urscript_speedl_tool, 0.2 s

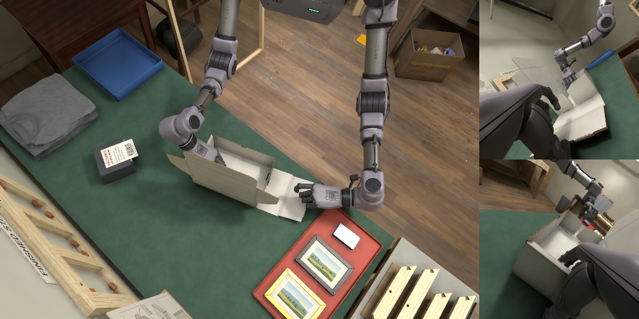R -86 1030 480, 0 100 -1, 93 0 -37, 96, tips 15 -11 123, 26 106 124, 5 105 126, -16 106 122, -40 102 103. L 249 1006 340, -57 82 6, 82 57 -10, 34, tips 15 -12 111, 24 -79 112, 5 -44 74, -11 -40 66, -27 -37 59. Base. Camera 1047, 3 90 43, 100 -3 0

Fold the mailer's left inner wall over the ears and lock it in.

speedl(in_tool([0.000, 0.000, 0.000, 0.00, 0.00, 0.00]), a=5) # right
rq_move(0) # right
set_thumb([0.000, 0.000, 0.000]) # right
set_index([0.000, 0.000, 0.000]) # right
set_middle([0.000, 0.005, -0.005]) # right
set_ring([0.000, 0.000, 0.000]) # right
set_little([0.000, 0.000, 0.000]) # right
speedl(in_tool([0.012, -0.104, -0.079, 0.13, -0.03, -0.01]), a=5) # left
rq_move(172) # left
set_thumb([0.000, 0.000, 0.000]) # left
set_index([0.000, 0.000, 0.000]) # left
set_middle([0.000, 0.000, 0.000]) # left
set_ring([0.000, 0.000, 0.000]) # left
set_little([0.000, 0.000, 0.000]) # left
set_base([0.000, 0.000, 0.00])
